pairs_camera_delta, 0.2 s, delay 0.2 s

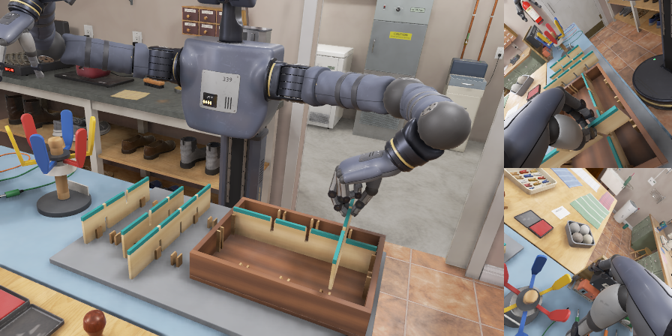R -508 -195 839, -7 91 42, -35 37 -86, 96, tips 15 -12 123, 21 106 124, 4 106 125, -13 107 122, -28 104 102. L 184 74 723, -8 88 47, 92 25 -31, 0, tips 14 -40 124, 24 -55 125, 4 -54 126, -10 -43 55, -22 -42 50. Camera 513, 7 -91 -42

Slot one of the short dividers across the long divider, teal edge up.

R: position x=+0 y=+0 z=+0 rotation rx=+0.0 ry=+0.1 rz=+0.0 | L: position x=+0 y=+0 z=+1 rotation rx=+1.7 ry=+1.9 rz=+0.9 thumb thumb_x=+2 thumb_y=-21 thumb_z=-9 index index_x=-2 index_y=+10 index_z=-4 middle middle_x=+1 middle_y=+11 middle_z=-5 ring ring_x=+0 ring_y=+0 ring_z=+0 little little_x=+1 little_y=+1 little_z=+1
